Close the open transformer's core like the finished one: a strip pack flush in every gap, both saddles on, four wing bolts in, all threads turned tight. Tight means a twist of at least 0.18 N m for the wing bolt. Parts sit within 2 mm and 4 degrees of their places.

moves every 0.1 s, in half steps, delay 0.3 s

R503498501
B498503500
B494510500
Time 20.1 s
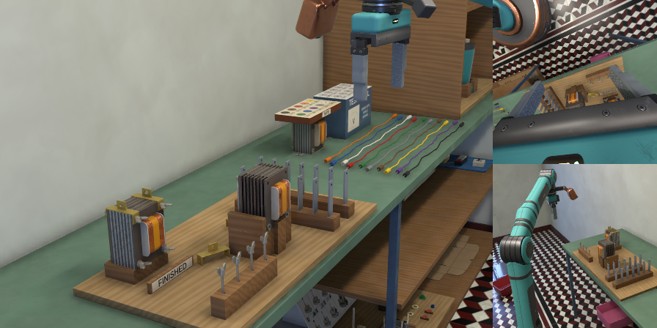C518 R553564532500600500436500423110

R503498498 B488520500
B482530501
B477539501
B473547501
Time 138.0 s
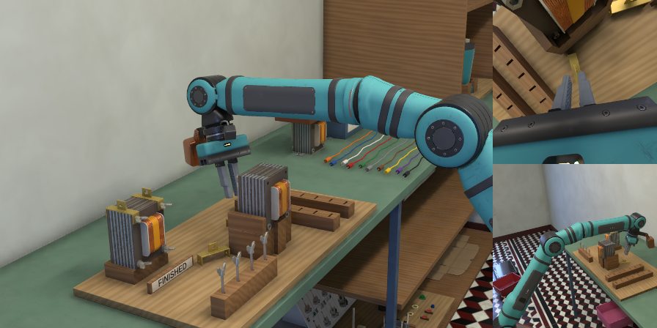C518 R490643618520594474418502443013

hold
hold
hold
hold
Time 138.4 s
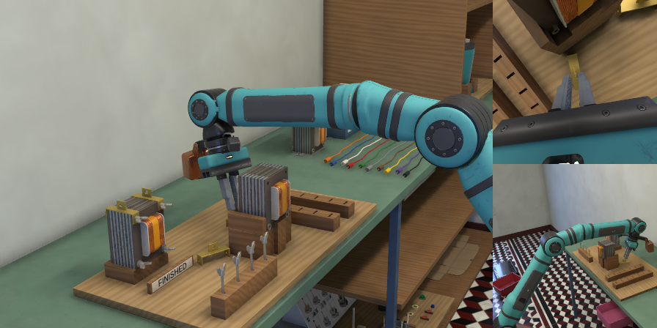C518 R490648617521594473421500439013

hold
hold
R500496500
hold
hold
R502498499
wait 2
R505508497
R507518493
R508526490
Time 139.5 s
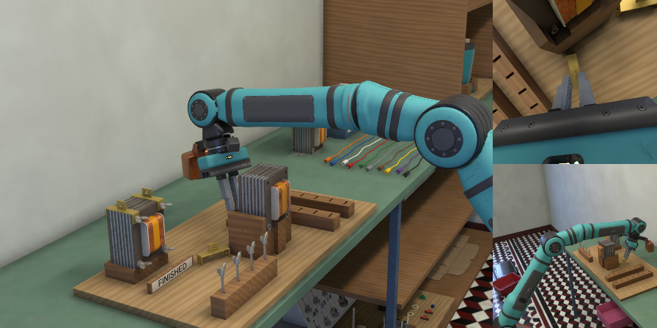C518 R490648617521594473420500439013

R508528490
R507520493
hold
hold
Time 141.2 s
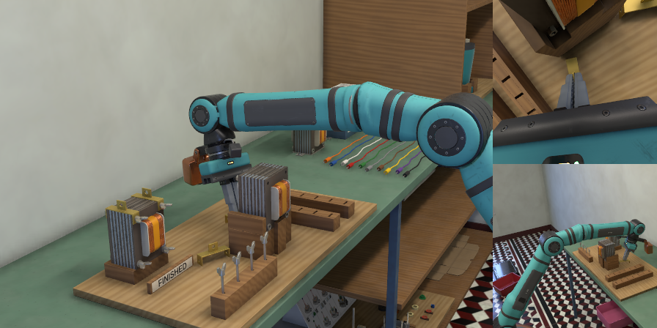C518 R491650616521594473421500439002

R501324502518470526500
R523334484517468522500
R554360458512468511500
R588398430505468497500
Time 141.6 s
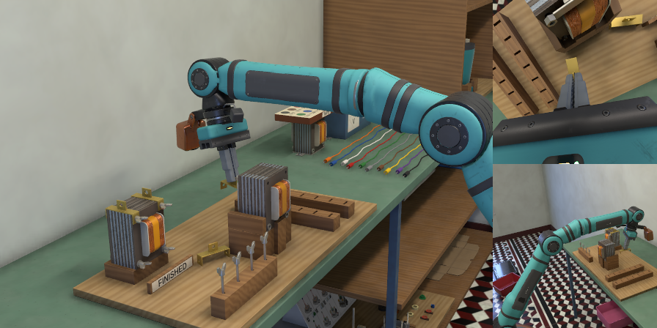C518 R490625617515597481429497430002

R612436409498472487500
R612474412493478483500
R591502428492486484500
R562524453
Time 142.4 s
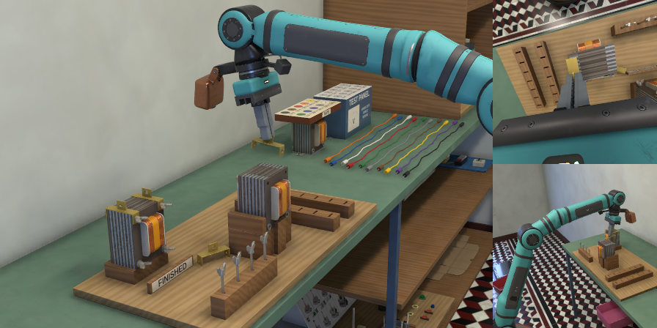C518 R511604600521597487449500414002

hold
hold
hold
R504504499
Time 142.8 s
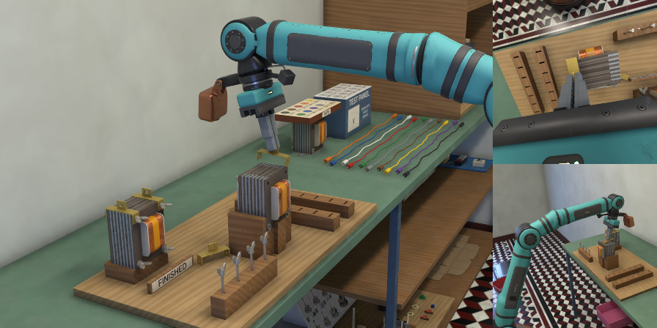C518 R512608600522597487449500414002

R504510499
R500510500
R497506502
hold
R497500502499500498500
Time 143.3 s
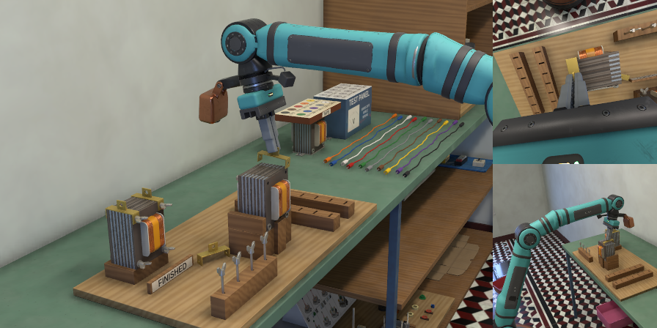C518 R512609599522597487449500414002

R498504501496500493500
R497508502492500488500
R499512503493500486500
R501516502
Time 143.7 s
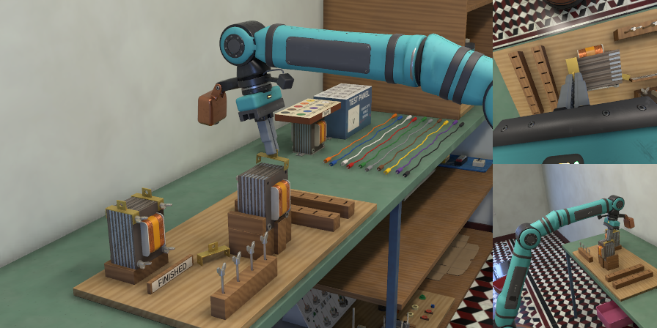C518 R511610600522596486449500414002

R503516501
R503516498
R503512498
hold
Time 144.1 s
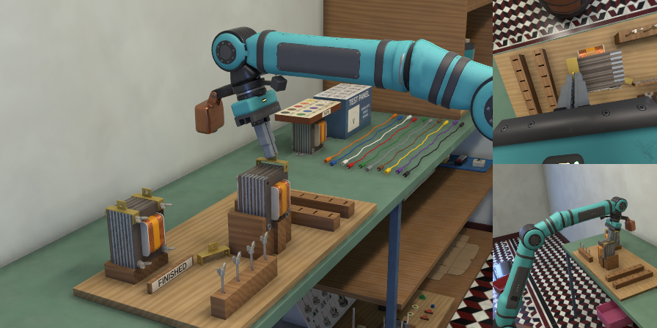C518 R511613600529594483449500414002

hold
hold
hold
R503498501498500501514
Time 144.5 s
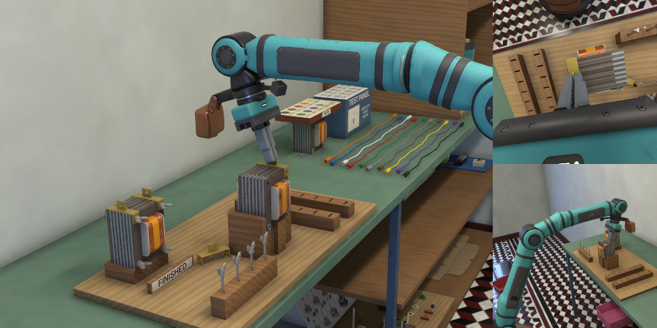C518 R511615600529594483449500414002

hold
hold
hold
R502494499
R496476501503502501500
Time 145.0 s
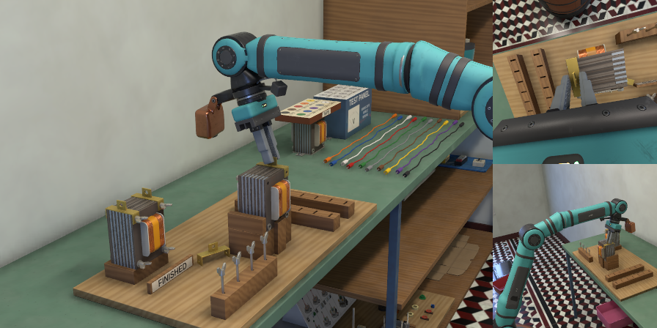C518 R511615600529594483449500414016

R482458495504504502500
R447458468509512506500
R410472435514518510500
R379488408519524514500
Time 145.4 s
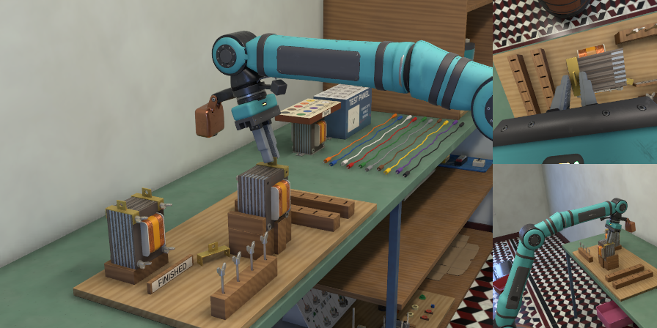C518 R511613600528594483448500414016

R366504395520528515513
R372536401521532520500
R388574414520532523500
R422618442519532524500
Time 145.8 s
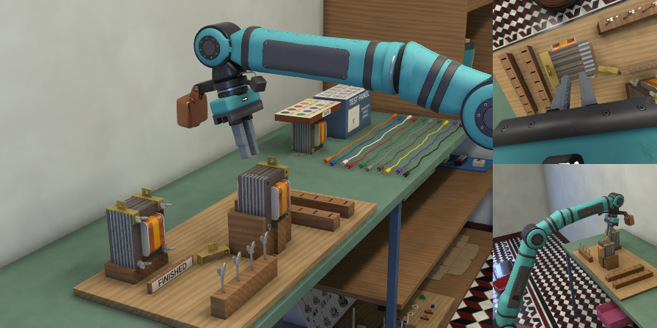C518 R497609591522597488441503420016

R454646468516532523500
R482654488512528521500
R497648499508524519500
R507622503505516514500
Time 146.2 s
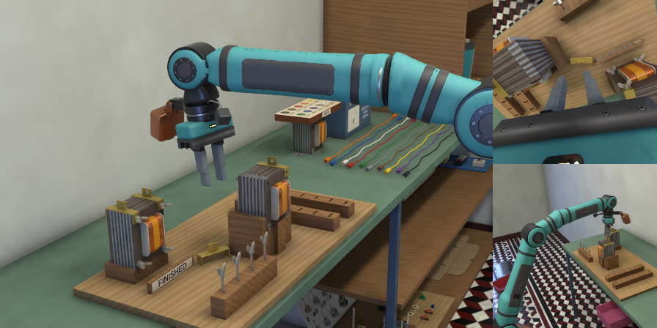C518 R480621578511599496428505431029

R509592503504510509500
R508556504
hold
R504508502
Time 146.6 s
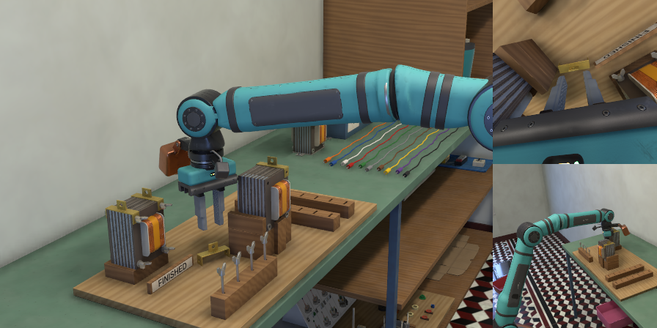C518 R479643578501600499419501441029

hold
hold
hold
hold
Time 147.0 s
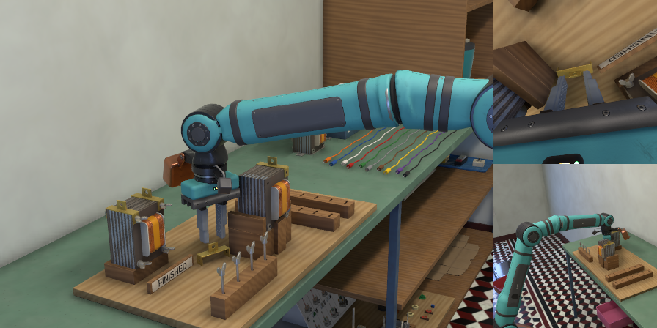C518 R479649578500600500419500442029

hold
R503508501
R503520501
R503528501
R501530502
R503520501
hold
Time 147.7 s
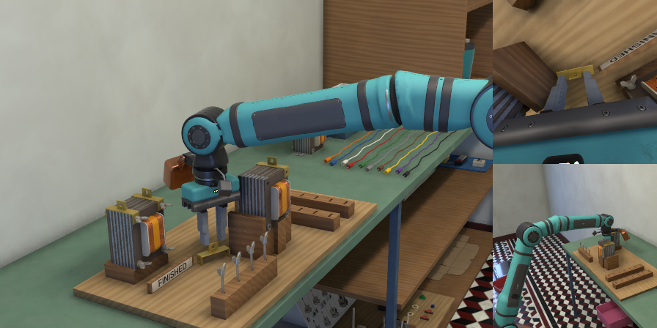C518 R479651578500600500419500442029

R502502499
hold
hold
R503498501500500500471
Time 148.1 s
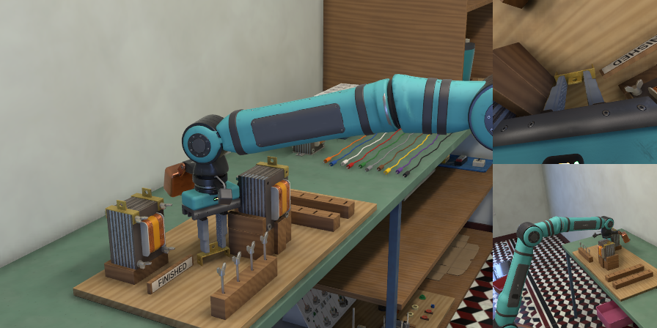C518 R479654578500600500419500442029

hold
hold
hold
R503484501
R503460501
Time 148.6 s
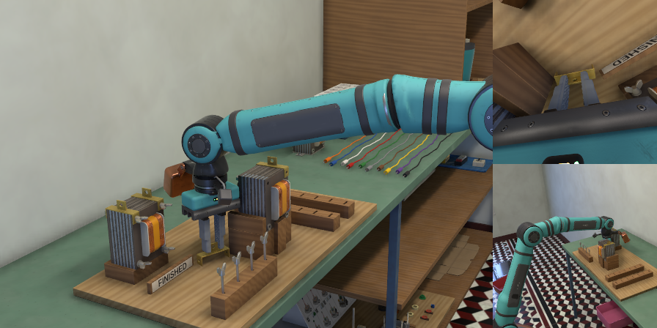C518 R479654578500600500419500442021

R500418500
R498372497
R495338496500492500500
R494322495501478502500
R495330496501450502500
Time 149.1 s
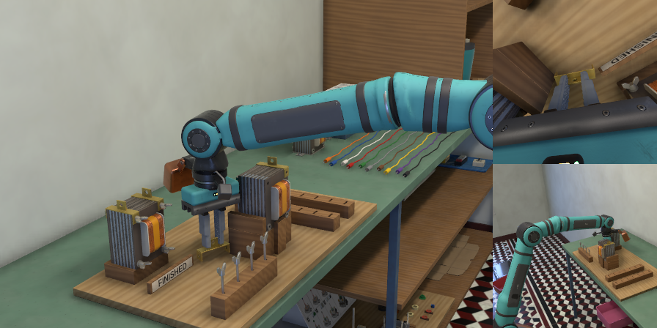C518 R479648578500600500419500442021

R498348497502416503500
R509372499502386503500
R527394504505370504500
R547418509505362504500
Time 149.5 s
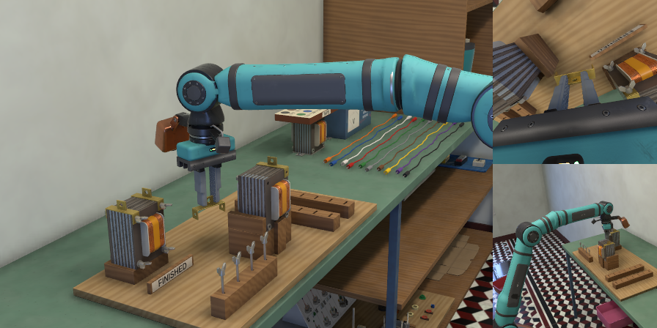C518 R478625578500600501425500434021

R568442514507360503500
R583464519508360502500
R592482522510360500500
R594494521510366500500
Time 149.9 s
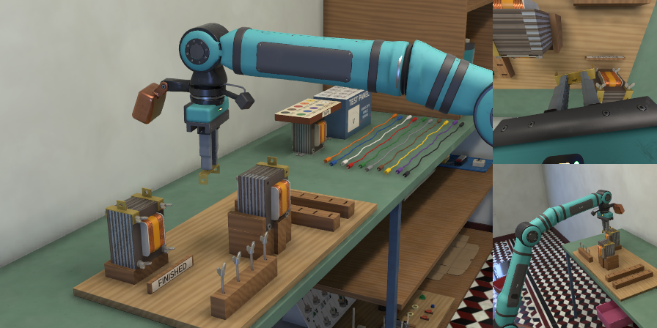C518 R480608578497600502478501402021

R591502520510378500500
R574514517507400500500
R549528512507428500500
R525532505504456499500
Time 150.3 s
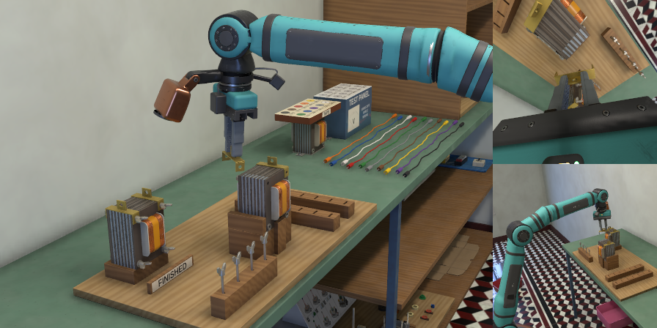C518 R493604581494600503550506414021

R511524502
hold
R503502501
hold
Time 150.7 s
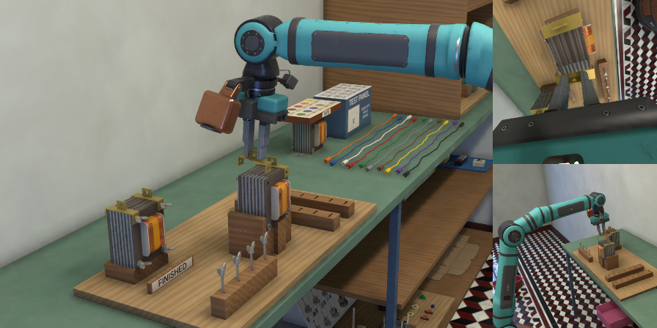C518 R502607583492600504583509445021

hold
R503504501500498500500
R503510501502496499500
R499510503
R498506504
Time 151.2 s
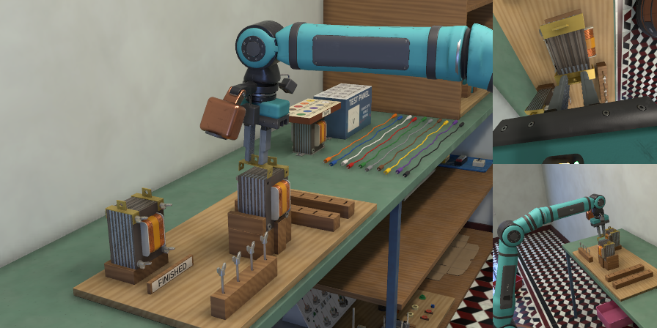C518 R502609583492600505585509448021

R496502505
R498500504499500498500
R499502503496500493500
R499506503494500487500
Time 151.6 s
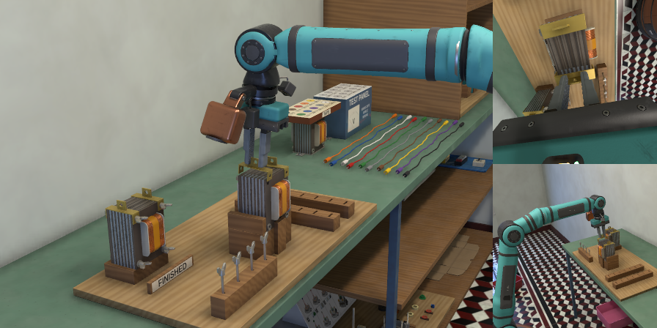C518 R502611583493600505586509450021

R499512503494500487500
R501514502
R503518501497500495500
R504516499
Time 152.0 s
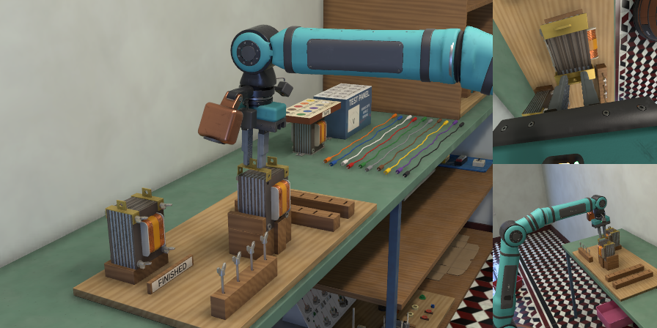C518 R501611584496600503586505450021

R504512499
hold
hold
hold
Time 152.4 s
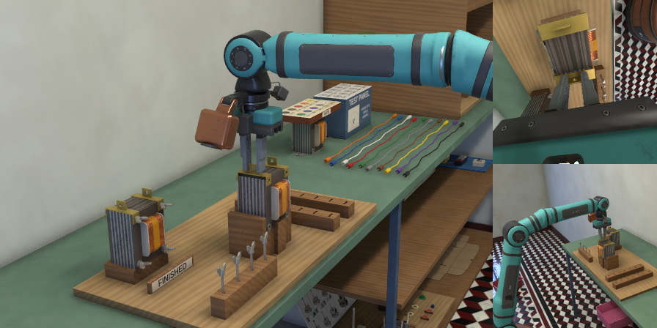C518 R501614584500600501586500450021

hold
hold
R502498499500500500513
hold
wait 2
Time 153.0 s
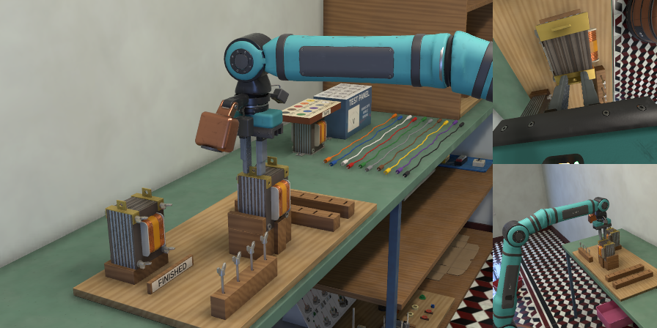C518 R501615584500600501586500450021

R503492501
R504470499
R504450492
R510466457
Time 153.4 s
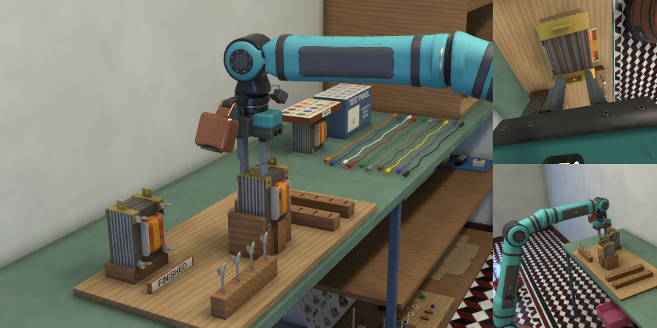C518 R501616584500600501586500450034

R516502417498500501484
R520548380
R522584364
R520608380498502501500
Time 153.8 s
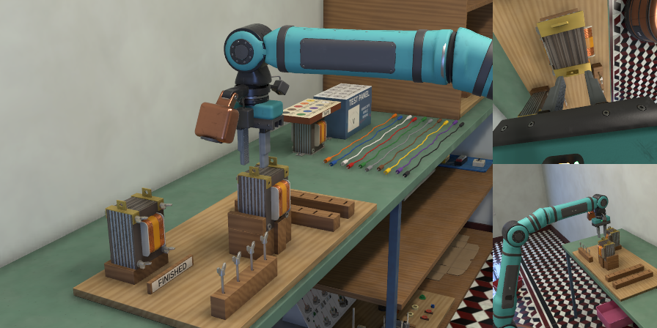C518 R502611579500600501586500450028

R516622409
R512612446
R508594473
R505558489
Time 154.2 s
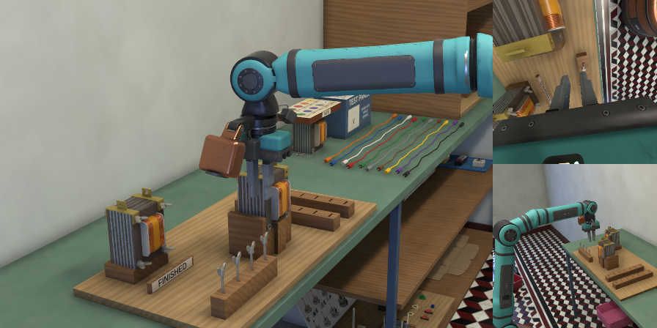C518 R504623562500600501586500449018

hold
hold
hold
R503498501
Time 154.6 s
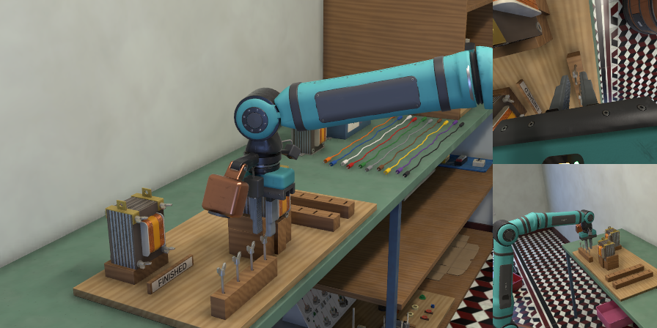C518 R505638557500600500586500449018

hold
hold
hold
R503498501500500500482
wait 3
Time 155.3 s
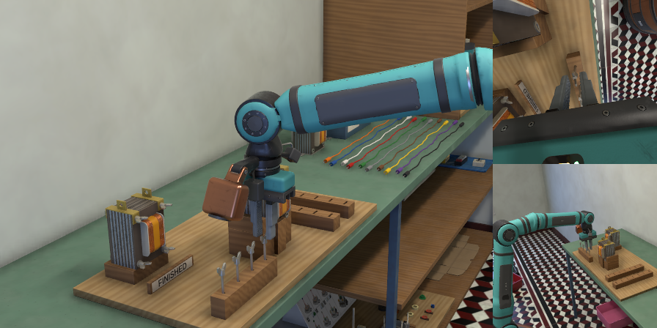C518 R505638557500600500586500449016

R503484501
R503462501
R506432498502498506500
R513406498503492515500
R529400497507482532500
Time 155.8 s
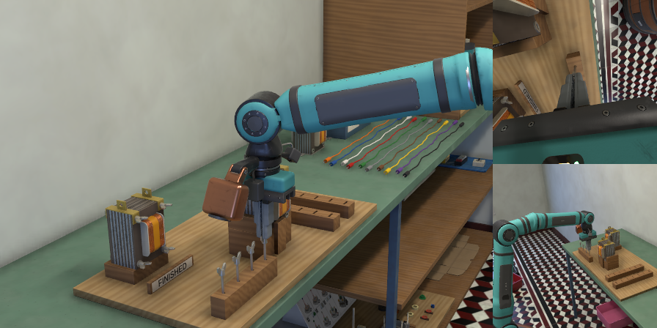C518 R505638557500600500586500449002

R545408496513468551500
R560430496522458567500
R568448497530452576500
R570464500540452580500
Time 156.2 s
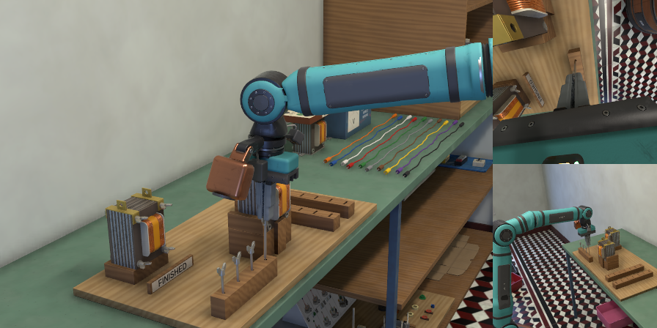C518 R506627557494600501587506452002

R568478504547456577500
R566488508557460573500
R563498508566466569500
R554504509565474560500
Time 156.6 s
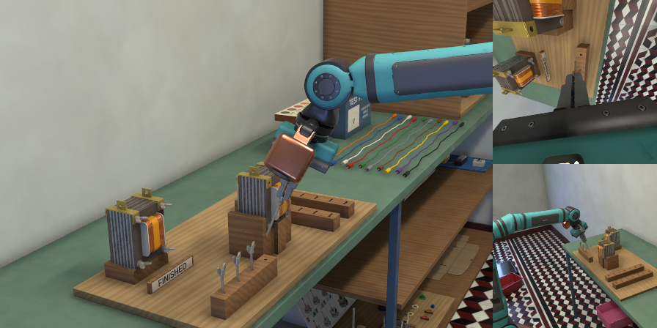C518 R517617556452587509585549480002

R544506508558484546500
R534506508547490533500
R526506506542494527500
R522506504538496525500
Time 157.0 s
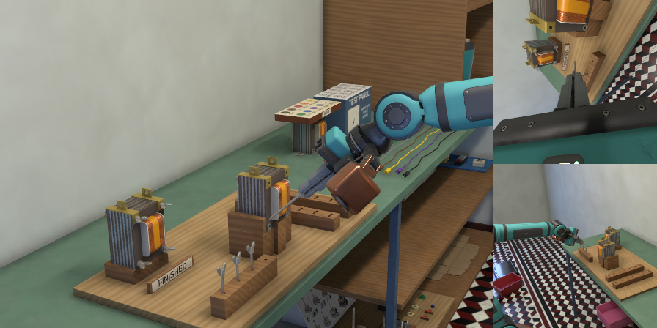C518 R525617557425563520566575511002

R524508510548498525500
R526510514561502529500
R523510523576506530500
R517508529584514528500
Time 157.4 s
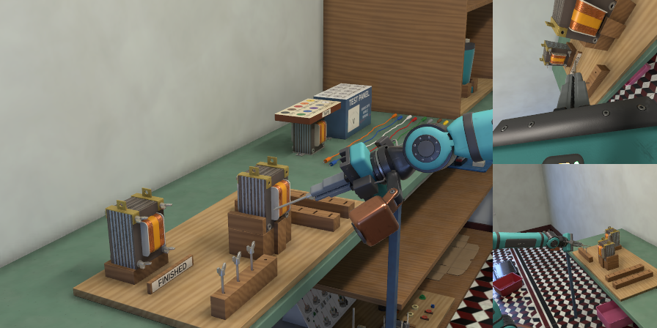C518 R529618559415543529551579533002

R503502537572518521500
R483498538549516512500
R476496533526512506500
hold
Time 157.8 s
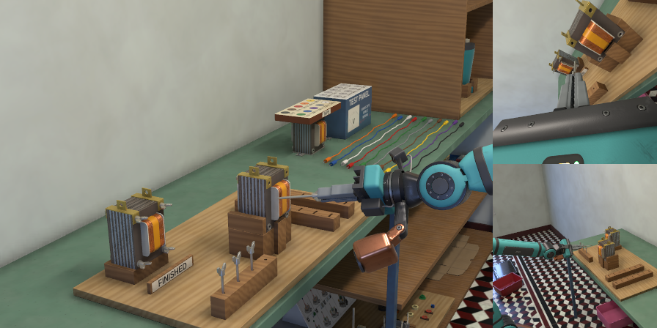C518 R532620562410517541540569559002

hold
hold
R500496500
hold
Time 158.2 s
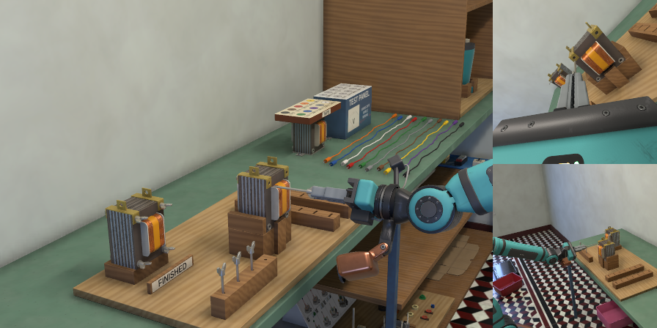C518 R529620567413502550542558570002

hold
R498498501501500502500
R493498504
R485498510
R476496514501500502500
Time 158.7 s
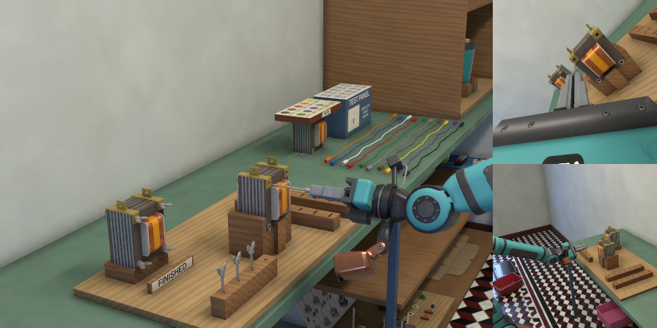C518 R529620567414502550542557570002

R466496521
R455496526
R446498532
R443498534
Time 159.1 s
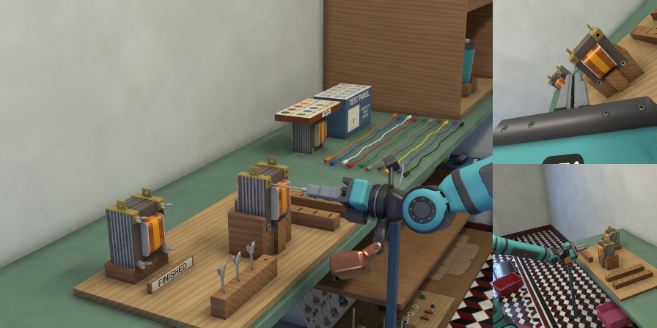C518 R527620569414501550542557571002

R446498532
R456496528
R466498521
R477496516
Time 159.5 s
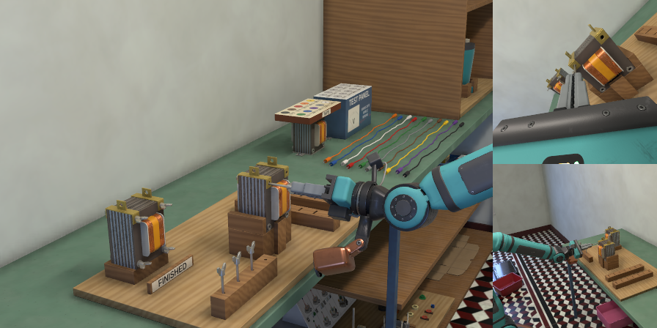C518 R519620573414501550542557571002

R487498509
hold
hold
hold
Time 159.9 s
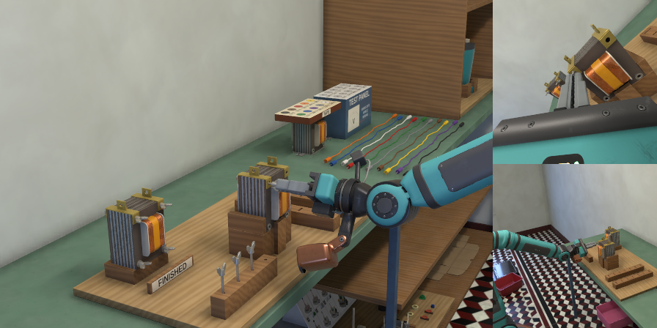C518 R513620577414501550542557571002

R498498501
R497498502
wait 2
R498498501461500524500
R498496501421498547500
R498496501388498566500
